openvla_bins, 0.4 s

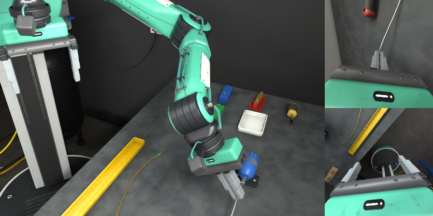R -240 -57 611, -1 84 55, -89 24 -38, 110. L 162 184 640, 51 83 23, -74 28 61, 2. Camera 1403, 0 -84 -55

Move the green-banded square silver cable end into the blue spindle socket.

128 128 128 128 128 128 255 131 124 133 128 129 127 1
